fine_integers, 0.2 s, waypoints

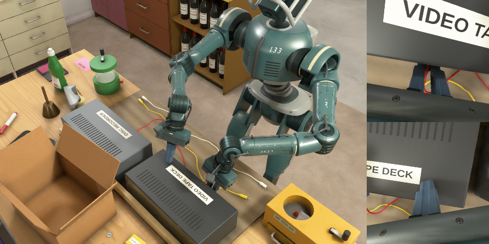R 640 34 122, 37 13 -92, 34 -94 0, 0. L 599 200 60, 24 -14 -96, -1 -99 14, 11. Base. Camera 1202 750 1133, -49 -55 -68, -74 68 -2
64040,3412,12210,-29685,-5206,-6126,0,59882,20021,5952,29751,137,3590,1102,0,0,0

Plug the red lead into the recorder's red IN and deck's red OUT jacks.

64047,3350,12212,-29672,-5235,-6049,2400,59982,19921,5852,29754,115,3625,2402,27,56,8
